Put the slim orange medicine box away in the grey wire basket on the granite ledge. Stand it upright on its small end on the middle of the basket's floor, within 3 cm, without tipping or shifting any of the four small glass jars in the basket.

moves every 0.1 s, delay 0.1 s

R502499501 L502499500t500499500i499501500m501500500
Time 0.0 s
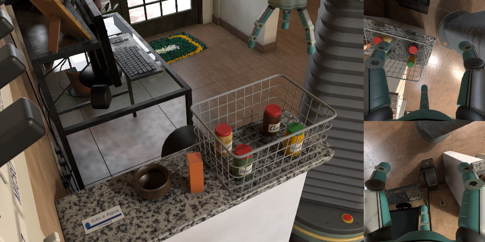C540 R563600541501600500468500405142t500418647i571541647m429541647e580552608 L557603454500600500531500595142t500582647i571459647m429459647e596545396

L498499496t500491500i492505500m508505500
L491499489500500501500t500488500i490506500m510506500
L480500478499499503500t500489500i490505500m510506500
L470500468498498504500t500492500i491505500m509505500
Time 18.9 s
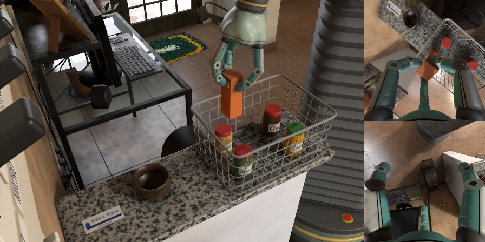C540 R563600541501600500468500405142t500418647i571541647m429541647e580552608 L519600407475595485493514599029t500525647i513493643m476485646e598512413

L543529527501495500500e507494503
L533542521501495500500e493509496
L522551514500495500500e481521490
L512557508501496500500e472531487
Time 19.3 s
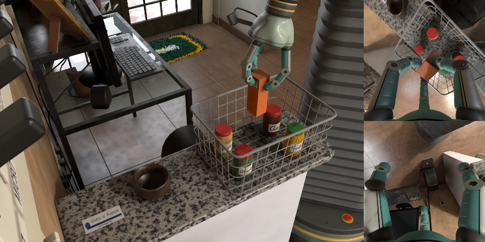C540 R563600541501600500468500405142t500418647i571541647m429541647e580552608 L535610417475595483486513598029t500525647i513493643m476485646e603508414

L505557503501496500500e470538484
L503552502
L502544501
L502532501
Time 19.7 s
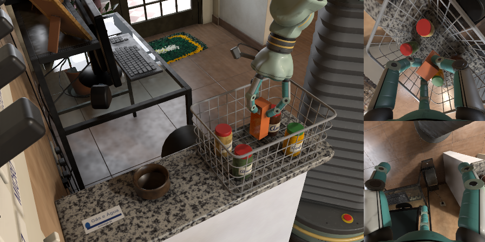C540 R563600541501600500468500405142t500418647i571541647m429541647e580552608 L538632418476596483482512598029t500525647i513493643m476485646e593521408

L502522501
L502515501
L502511501499500501500
L501506501
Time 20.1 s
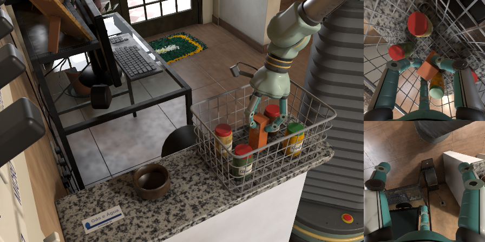C540 R563600541501600500468500405142t500418647i571541647m429541647e580552608 L538643418476595483481513597029t500525647i513493643m476485646e590531404

hold
hold
L502498500
hold
Lt500493498m507508497
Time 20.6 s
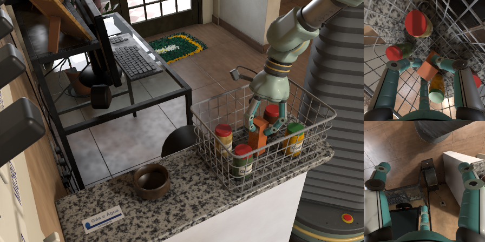C540 R563600541501600500468500405142t500418647i571541647m429541647e580552608 L538645418475595482481513597029t500525647i513493643m476485646e589534403

L502497501t500498499m502503499
L502496501t500501500i501500500m499500500
L502495501t500502500i502499500m498499500
L502495501t500503500i503498501m497499500
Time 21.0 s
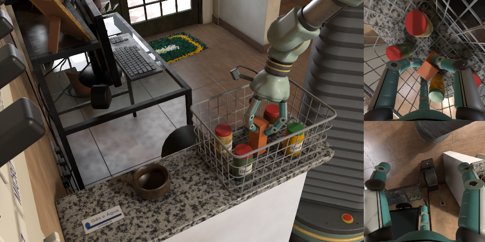C540 R563600541501600500468500405142t500418647i571541647m429541647e580552608 L538644418475595482481513597031t500526647i513493643m475484647e590533403

L502489501t500504500i504497501m497498500
L502481500t500511500i515491503m490495500
L502468500t500511500i517490503m492496500
L502458501i515492502m495498499e509463518
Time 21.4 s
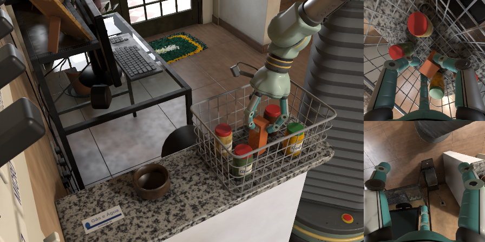C540 R563600541501600500468500405142t500418647i571541647m429541647e580552608 L538641418475595482481513597043t500532647i519489644m470482647e591530405

L501449501i508495501
L501446501i504497501
L502449501
L502455501
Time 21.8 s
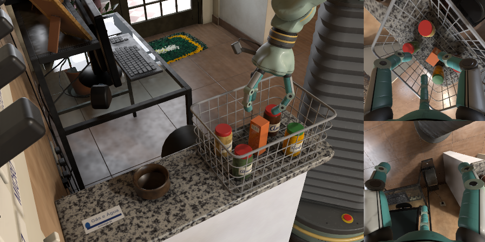C540 R563600541501600500468500405142t500418647i571541647m429541647e580552608 L538624418475595482481513597063t500540647i533481646m466480646e597515412

L502465500i501500500m500500501
L501474500
L501485500
hold
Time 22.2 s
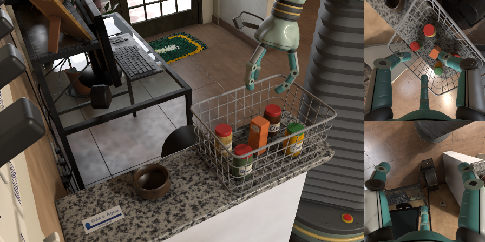C540 R563600541501600500468500405142t500418647i571541647m429541647e580552608 L538610418475595482481513597064t500540647i534480647m465480647e604507415

hold
hold
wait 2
L501499501
hold
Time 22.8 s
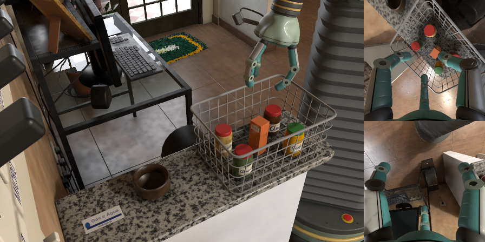C540 R563600541501600500468500405142t500418647i571541647m429541647e580552608 L538609418475595482481513597064t500540647i534480647m465480647e605506415

hold
hold
hold
hold
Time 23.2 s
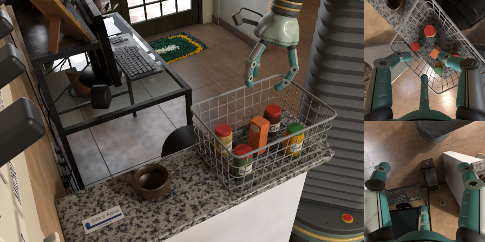C540 R563600541501600500468500405142t500418647i571541647m429541647e580552608 L537609418475595482481513597064t500540647i534480647m465480647e605506416

hold
hold
hold
hold
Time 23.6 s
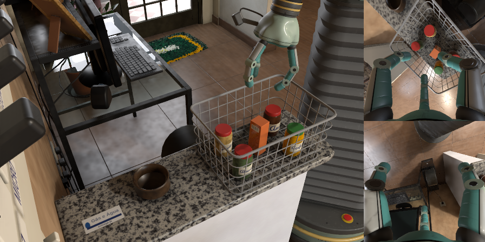C540 R563600541501600500468500405142t500418647i571541647m429541647e580552608 L538609418475595482481513597064t500540647i534480647m465480647e605506415

done
